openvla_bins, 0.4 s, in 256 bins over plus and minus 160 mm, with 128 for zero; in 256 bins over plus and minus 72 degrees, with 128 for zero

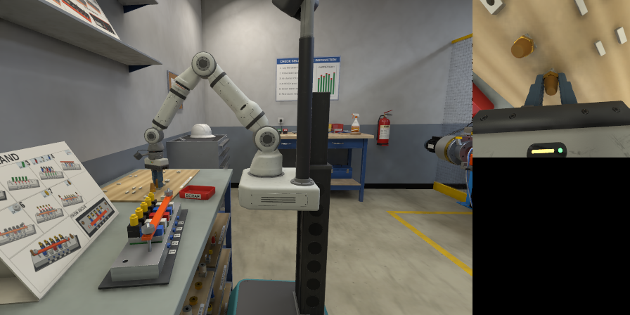R -358 122 1139, 2 98 18, -83 -8 55, 23. Base. Camera 347, -2 -98 -18

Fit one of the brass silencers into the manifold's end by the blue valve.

128 107 124 128 128 128 25 128 128 128
